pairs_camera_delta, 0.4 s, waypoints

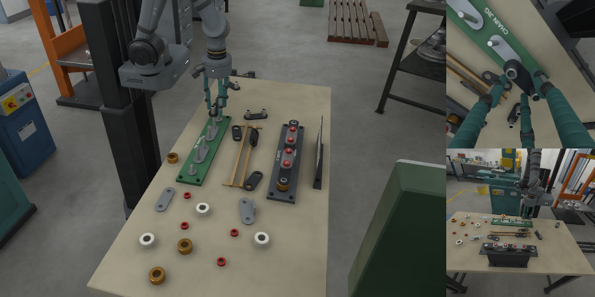R -19 -155 1221, 1 78 63, -97 -15 21, 52. Base. Camera 1581, -1 -78 -62

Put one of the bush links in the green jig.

position x=+2 y=+9 z=+9 rotation rx=-0.2 ry=+0.1 rz=+0.4 grip=-8
